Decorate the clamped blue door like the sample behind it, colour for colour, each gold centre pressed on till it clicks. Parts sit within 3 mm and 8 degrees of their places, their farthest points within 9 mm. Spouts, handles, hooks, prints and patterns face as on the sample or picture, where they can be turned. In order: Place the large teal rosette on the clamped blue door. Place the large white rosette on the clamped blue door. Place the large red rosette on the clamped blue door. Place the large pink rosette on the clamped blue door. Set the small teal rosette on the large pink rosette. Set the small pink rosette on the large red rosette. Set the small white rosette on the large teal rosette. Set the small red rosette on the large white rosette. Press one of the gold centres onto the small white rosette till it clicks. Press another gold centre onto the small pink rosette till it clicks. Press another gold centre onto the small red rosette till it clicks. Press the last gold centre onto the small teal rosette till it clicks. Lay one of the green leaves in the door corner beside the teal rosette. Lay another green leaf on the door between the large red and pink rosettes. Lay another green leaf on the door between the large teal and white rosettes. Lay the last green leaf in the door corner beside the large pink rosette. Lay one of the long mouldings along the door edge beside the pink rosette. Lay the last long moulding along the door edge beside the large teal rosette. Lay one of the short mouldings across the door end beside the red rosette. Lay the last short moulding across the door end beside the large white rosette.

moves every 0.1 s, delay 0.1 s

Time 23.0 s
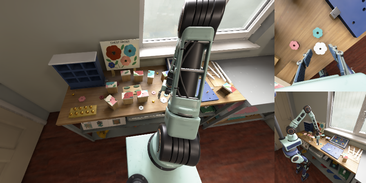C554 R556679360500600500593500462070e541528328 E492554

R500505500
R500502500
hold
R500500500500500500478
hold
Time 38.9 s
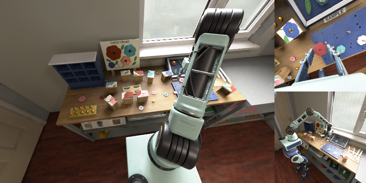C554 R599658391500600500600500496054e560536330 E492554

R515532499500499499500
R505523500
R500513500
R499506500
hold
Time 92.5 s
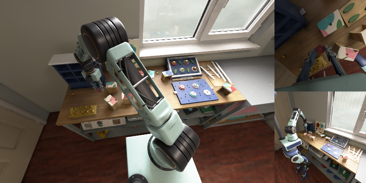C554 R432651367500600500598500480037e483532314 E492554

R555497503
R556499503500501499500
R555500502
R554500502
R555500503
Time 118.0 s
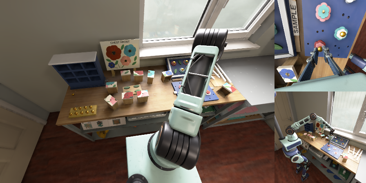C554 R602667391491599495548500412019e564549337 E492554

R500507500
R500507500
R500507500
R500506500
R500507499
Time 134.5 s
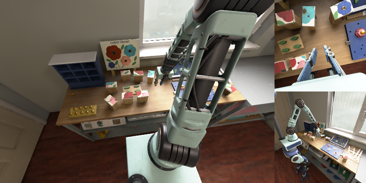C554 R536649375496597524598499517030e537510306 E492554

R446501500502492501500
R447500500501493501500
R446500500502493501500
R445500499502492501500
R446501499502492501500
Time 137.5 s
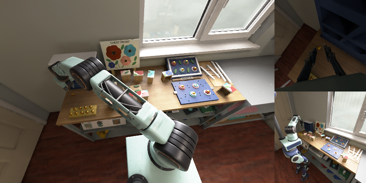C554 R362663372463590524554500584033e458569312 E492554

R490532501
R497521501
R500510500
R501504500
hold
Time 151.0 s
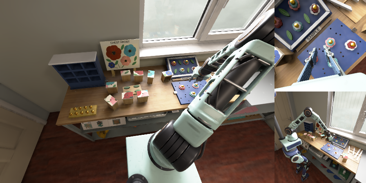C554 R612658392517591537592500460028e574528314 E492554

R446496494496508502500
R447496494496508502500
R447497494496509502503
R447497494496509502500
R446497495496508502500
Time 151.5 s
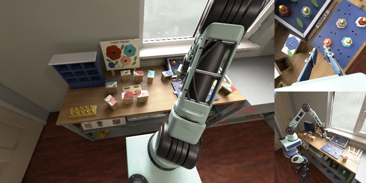C554 R583656388519594529584500445031e547520320 E492554

R446496495496508502500
R446496494497509503500
R447496494497508503500
R446497494497508503500
R446497494497509503500
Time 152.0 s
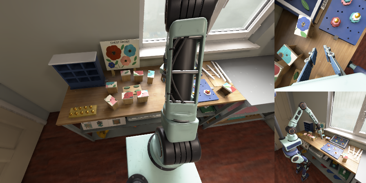C554 R553654385518596520574500432031e523518318 E492554

R447497494497508503503
R447496495497508503500
R446496494497509503500
R446497494497508503500
R446497494497508503500
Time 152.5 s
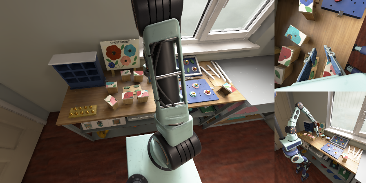C554 R524652382516598512561500421034e507518314 E492554

R447496494497508503500
R446496494498509504500
R447496494498509504500e485503495
R447496494498508504500
R447496495498508504500
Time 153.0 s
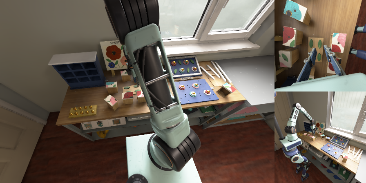C554 R491649378511599505546500411034e496520310 E492554

R447496494498508504503
R446496494499508504500
R446496494499509504500
R446496494498509504500
R447497494499508504500
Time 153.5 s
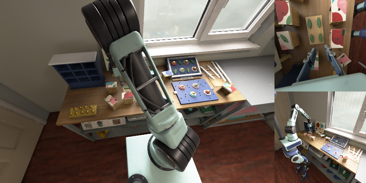C554 R465647375506600501532499405037e486525308 E492554

R448497494499508504500
R454496495499507504500
R464497497500506503500
R478498498500504502500
R490499499
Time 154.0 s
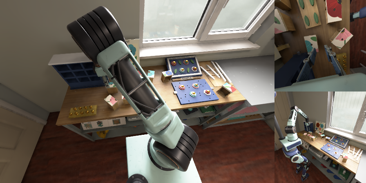C554 R443645372501600500520500402037e478530307 E492554

hold
hold
hold
hold
B500496500
B500491500
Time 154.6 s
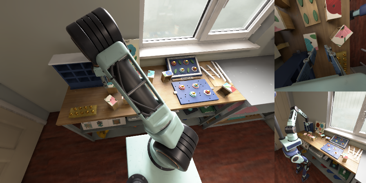C554 R442645372501600500520500402037e479529307 E492554

B500486500
B500482500
B499478500
B499474501
B499471501
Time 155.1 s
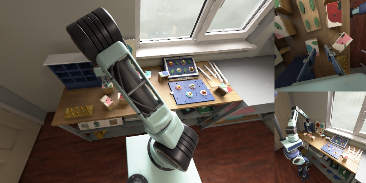C554 R442645372501600500520500402037e478530307 E492554

B500468500
B499466500
B499464500
B499464500
B500463501
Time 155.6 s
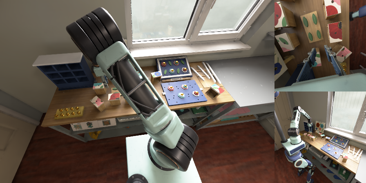C554 R442645372500600500520500402037e478530307 E492554

B500464501
B499466500
B499469500
B499471500
B499474500
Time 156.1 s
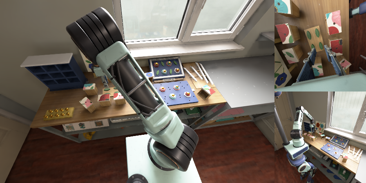C554 R442645372500600500520500402037e478529307 E492554

B500477500
B500481501
B500486501
B500491500
B500496500
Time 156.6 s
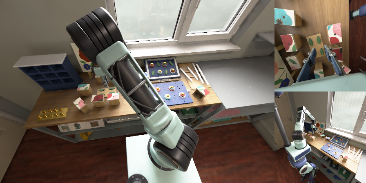C554 R442645372500600500520500402037e478530307 E492554

hold
hold
R500493502
R500490505
R500506512
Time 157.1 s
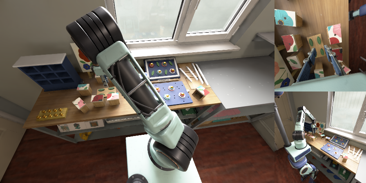C554 R442643373500600500520500402037e479529307 E492554

R500528520
R500540524
R499541524
R499540522
R500538519
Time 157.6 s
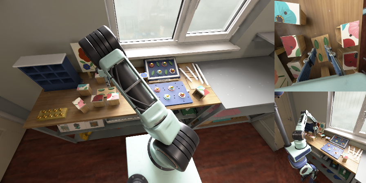C554 R442662385501600499520499402037e474545319 E492554

R500529511
R500519503
R499510500
R500504499
R500501500
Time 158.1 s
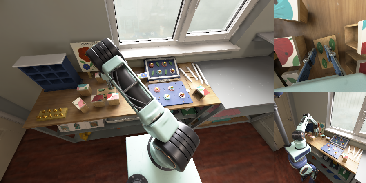C554 R442672388501600500520500402037e473552322 E492554

R499500500500501500500
R499500500
hold
hold
R500505500
R500509500
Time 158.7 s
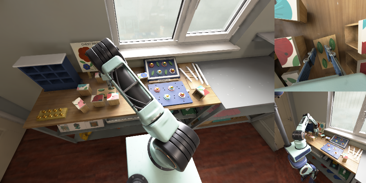C554 R442672388501600500520500402037e473553323 E492554

R500511500
R500509500
R500505500
R500502500
R500501500501500500478
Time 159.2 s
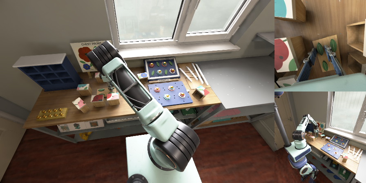C554 R442677388501600500520500402037e473556323 E492554

hold
hold
hold
hold
hold
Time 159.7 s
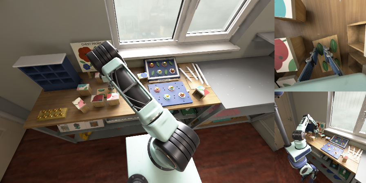C554 R442677388501600501520500402023e472555323 E492554

hold
R500500500500500500490
hold
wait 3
R500489500
R503478499
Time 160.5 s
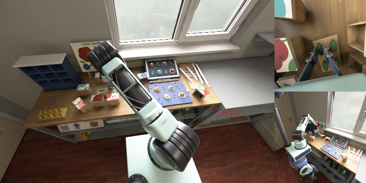C554 R442675388501600501520500402022e473554323 E492554

R515471496500496500500
R529473493499491500500
R541481490499488500500
R548491488499486500500
R551496487499485500500
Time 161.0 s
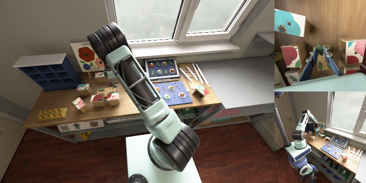C554 R459664384500600501536501407022e483537320 E492554

R551497487499486499500
R551498487500486499500
R551498487500485500500
R551498487499485500500
R551498488499485499500
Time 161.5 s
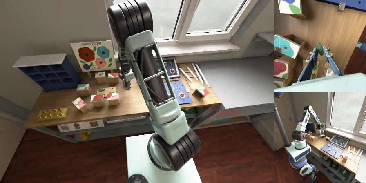C554 R487662376499600500561501421022e500526320 E492554

R551498488500485499500
R550498487500486500500
R551498487499486500500
R551498487499485499500
R550498487500485499500
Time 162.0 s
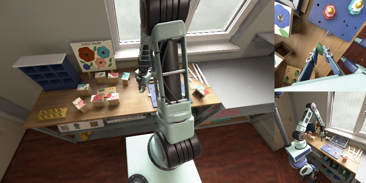C554 R515661369500600500581500441022e518519319 E492554

R551498487500485500500
R551498487500485500500
R550501488500486499500
R545512489499487499500
R535523491499490499500
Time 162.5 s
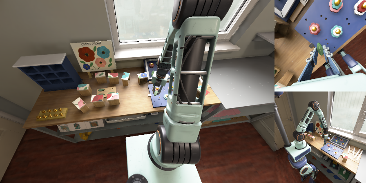C554 R542663363499600500594500465022e535517318 E492554

R520525495500494499500
R506520498
R500512500
R499505501
R500501500
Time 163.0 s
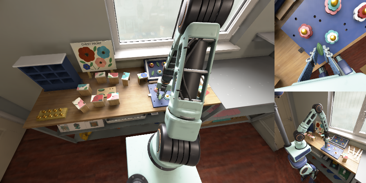C554 R547672361500600500595500470022e539522324 E492554

hold
hold
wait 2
R500501501
R500503501
R499505500
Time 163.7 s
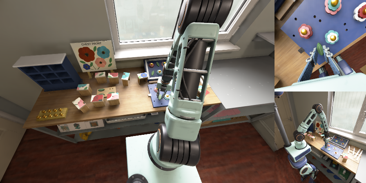C554 R547672361500600500595500470022e539523324 E492554

R499505500
R500506500
R500506500
R500506499
R500507499
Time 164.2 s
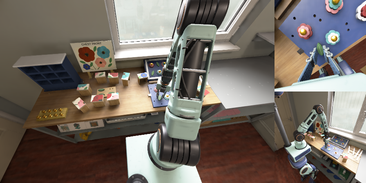C554 R547674362500600500595500470022e540524326 E492554

R500500500
hold
hold
hold
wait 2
R501504500
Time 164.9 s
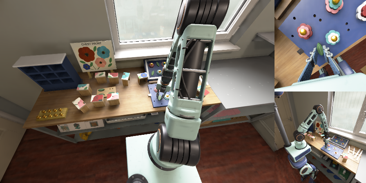C554 R547674361500600500595500470022e540524326 E492554

R501508500
R500511500
R500513499
R500514499
R500514498
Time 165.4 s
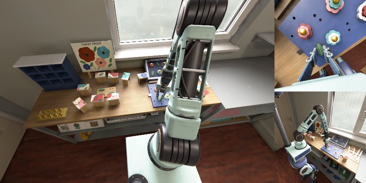C554 R547676362500600501595500470023e540526327 E492554

R500513498
R500511498499500501500
R500507499
R500502499
R500501499
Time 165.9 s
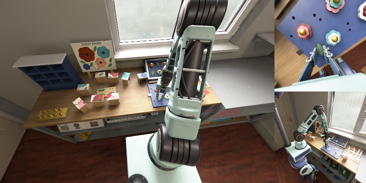C554 R547676361500600500595500470022e540526327 E492554

hold
hold
R500501499500500500510
R500501499500500500509
hold
hold
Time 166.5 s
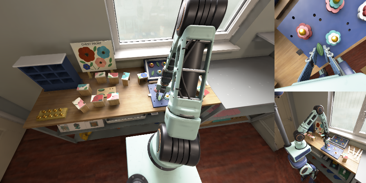C554 R547676361500600500595500470031e540525327 E492554

R500499500
R500495501
R500491502
R500489502
R500492501
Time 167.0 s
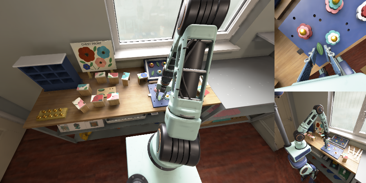C554 R547673362500600500595500470032e540523325 E492554

hold
hold
R500500500500500500468
hold
hold
